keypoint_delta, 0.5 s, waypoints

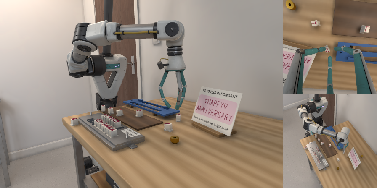R 130 203 785, 0 100 0, -16 0 99, 35, tips 0 -24 199, 20 12 199, -20 13 200. Camera 268, -1 19 98, 100 4 0

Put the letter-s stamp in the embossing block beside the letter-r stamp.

R503538498502500495501501504t500500500i500500500m500500500
